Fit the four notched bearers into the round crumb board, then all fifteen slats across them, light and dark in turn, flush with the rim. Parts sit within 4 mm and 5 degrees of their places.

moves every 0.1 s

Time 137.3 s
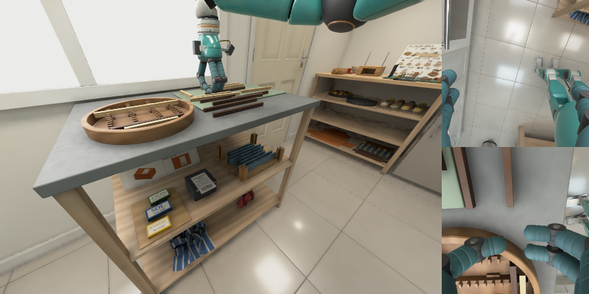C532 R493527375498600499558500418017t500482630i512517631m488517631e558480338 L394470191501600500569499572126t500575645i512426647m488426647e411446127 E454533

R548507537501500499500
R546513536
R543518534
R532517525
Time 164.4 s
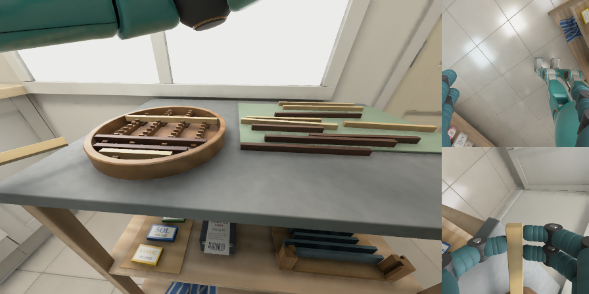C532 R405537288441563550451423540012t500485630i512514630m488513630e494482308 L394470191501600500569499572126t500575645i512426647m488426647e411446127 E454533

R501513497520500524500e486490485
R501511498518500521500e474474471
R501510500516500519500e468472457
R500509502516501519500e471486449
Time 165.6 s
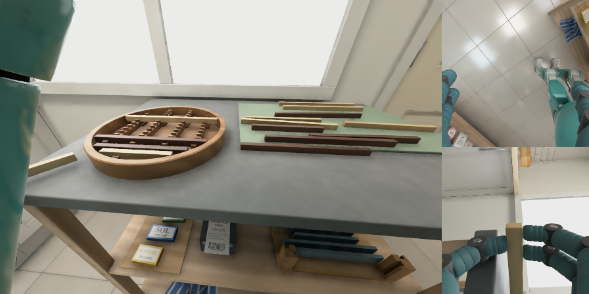C532 R405543288423499564501400500011t500485630i512514631m488513630e479480278 L394470191501600500569499572126t500575645i512426647m488426647e411446127 E454533

R500504500501500499500
R500506500502500498500
R500506500
R500505500
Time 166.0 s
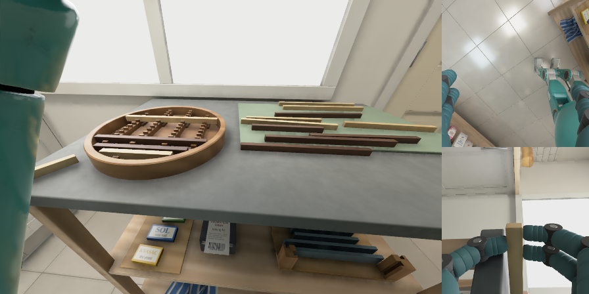C532 R405545288423500564499400499011t500485630i512514631m488513630e479482278 L394470191501600500569499572126t500575645i512426647m488426647e411446127 E454533

R500504500
hold
hold
R500500500
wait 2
Rt500503498i500498499m500498499
Rt500501500i500499500m500499500
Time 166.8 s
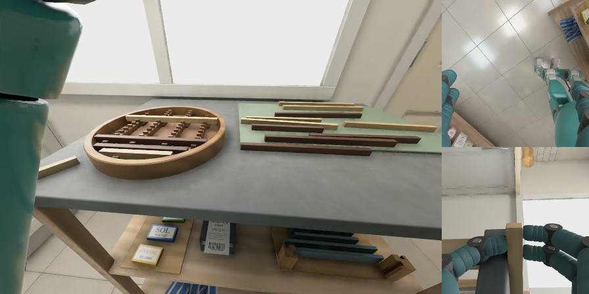C532 R405546288423500564499400499012t500485630i512514631m488514630e479483277 L394470191501600500569499572126t500575645i512426647m488426647e411446127 E454533

Rt500498500i500501500m500501500
Rt500497500i500503500m500503500
Rt500496500i500504500m500504500
Rt500492500i500508500m500508500
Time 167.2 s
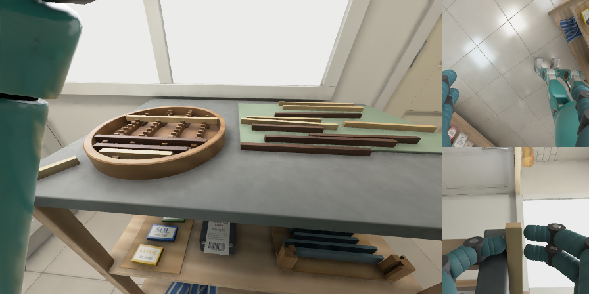C532 R405546288423500564499400499018t500482630i512516631m488516631e479483277 L394470191501600500569499572126t500575645i512426647m488426647e411446127 E454533

Rm500507500
Rt500496500
hold
hold
Rm500501500
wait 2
R501500499
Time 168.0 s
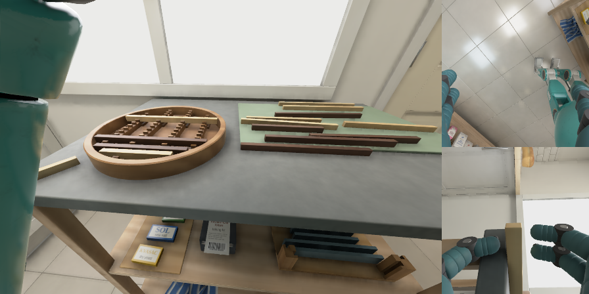C532 R405546288423500564499400499031t500475630i512523631m488523631e479483277 L394470191501600500569499572126t500575645i512426647m488426647e411446127 E454533

R503500497
R506500494
R511498491
R515496487
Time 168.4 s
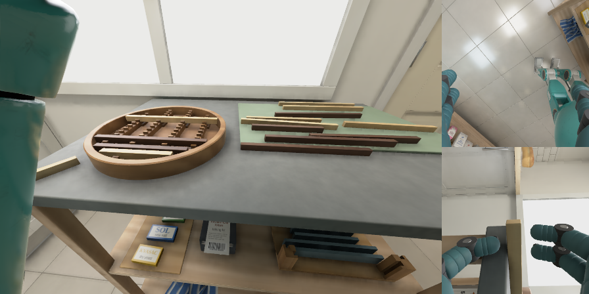C532 R408546285423500564499400499031t500475630i512523631m488523631e479482277 L394470191501600500569499572126t500575645i512426647m488426647e411446127 E454533

R515489488496500495500
R511478492488500486500
R504469498482500479500
R498468501478500475500
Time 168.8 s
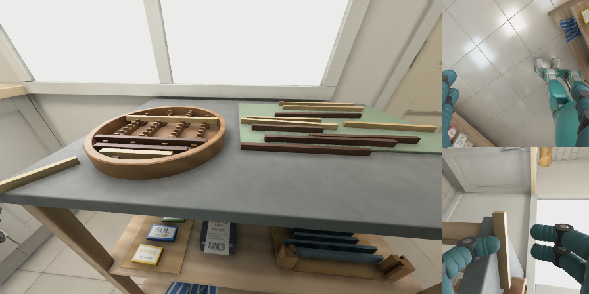C532 R413538282425523562481403514031t500475630i512523631m488523631e479464284 L394470191501600500569499572126t500575645i512426647m488426647e411446127 E454533

R493472505477501474500
R489478508477501473500
R489486511476500473500
R490491513476500474500
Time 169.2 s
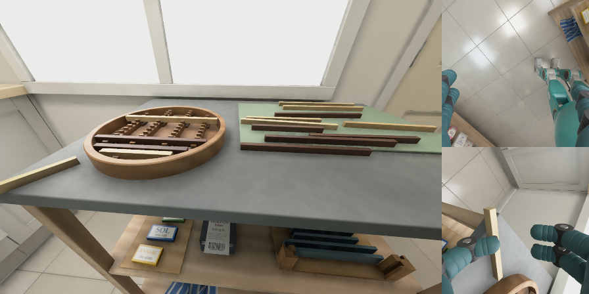C532 R409530285445569547446428543031t500475630i512523631m488524631e487444296 L394470191501600500569499572126t500575645i512426647m488426647e411446127 E454533

R495497516476501474500
R501503518476500473500
R507508519477499474500
R512511519480499476500
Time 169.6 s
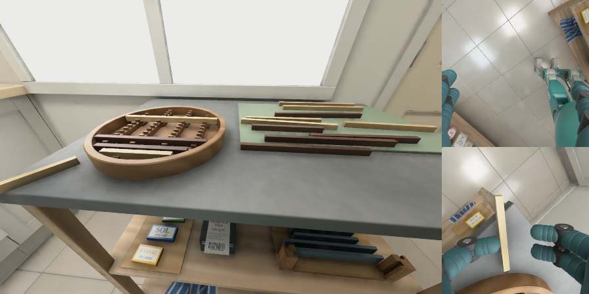C532 R410531292478596518427471561031t500475630i512523631m488524631e490450303 L394470191501600500569499572126t500575645i512426647m488426647e411446127 E454533

R512511515484499481500
R510509509489499487500
R506506505494500493500
R502503502498500497500
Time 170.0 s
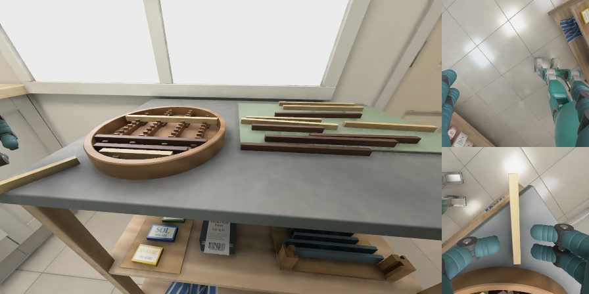C532 R414535297499600501423498564031t500475630i512523631m488524631e488459302 L394470191501600500569499572126t500575645i512426647m488426647e411446127 E454533

hold
hold
hold
R500500501t500506500i500495500m500495500
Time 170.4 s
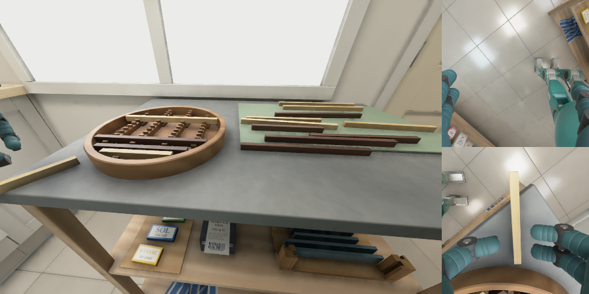C532 R414535297499600500423499564030t500476630i512523631m488523631e487460302 L394470191501600500569499572126t500575645i512426647m488426647e411446127 E454533

R499500502500501500500
Ri500495500m500495500
Rt500500499i500499500m500499500
Rt500500499i500498499m500498499
Rt500501500i500498500m500498500
Rt500500499i500498499m500498499
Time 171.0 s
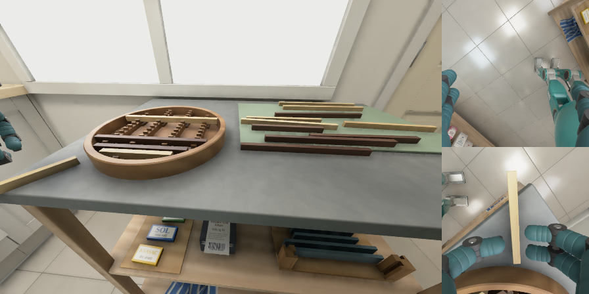C532 R414535297499600500423499564019t500481629i512517630m488517630e487460301 L394470191501600500569499572126t500575645i512426647m488426647e411446127 E454533

Rt500502500i500499500m500499500
Rt500502499i500498499m500498499
Rt500499500i500500501m500500501
Rt500500501
Rt500500501
hold
R500501500
R500509500
R501517500
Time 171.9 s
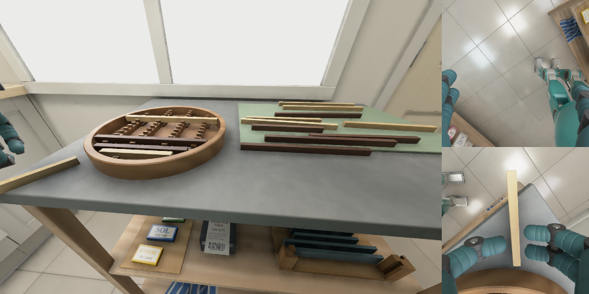C532 R414538297500600500423499564018t500482630i512517631m488517631e487461301 L394470191501600500569499572126t500575645i512426647m488426647e411446127 E454533

R500520501
R500519501
R500515499
R500510499
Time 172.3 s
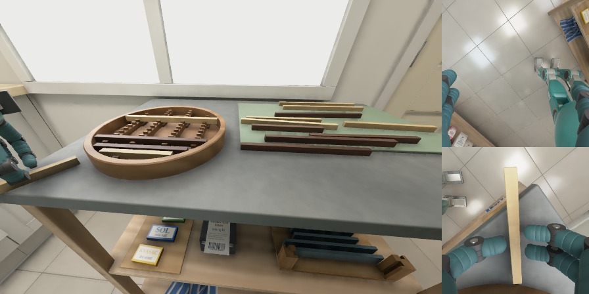C532 R414545297500600500423500564018t500482630i512517631m488517631e487466300 L394470191501600500569499572126t500575645i512426647m488426647e411446127 E454533

R500505500
hold
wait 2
Rt500505500i500494500m500494500
hold
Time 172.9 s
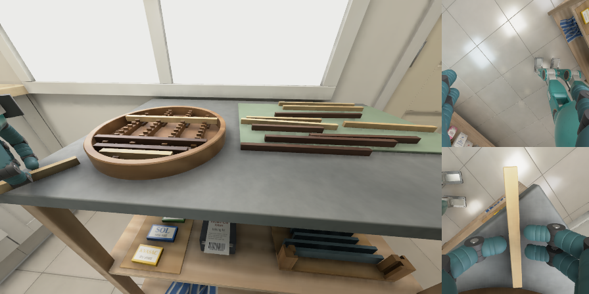C532 R414546297500600500423499564017t500482630i512516631m488517631e486467300 L394470191501600500569499572126t500575645i512426647m488426647e411446127 E454533

Rt500505500i500494500m500494500
Rt500504499i500494499m500494499
Rt500503500i500494500m500494500
Rt500499499i500499499m500499499
